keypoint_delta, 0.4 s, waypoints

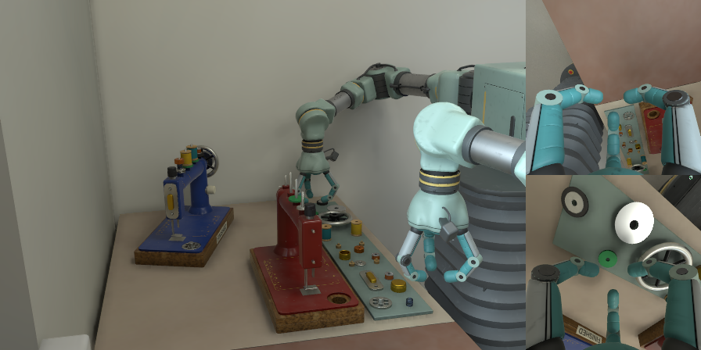R 125 547 1560, 0 100 -1, 20 -1 -98, 44, tips 0 -30 132, 26 15 133, -26 15 132. L 259 432 845, 0 100 0, -91 0 -40, 33, tips 0 24 133, 21 -12 132, -21 -12 132. Base. Camera 600, -1 29 96, 100 3 0

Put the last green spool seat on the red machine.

R500533512500499507496501497t500500500i500500500m500500500 L500501499496499499504499503t500500500i499500499m499499500 B500500500
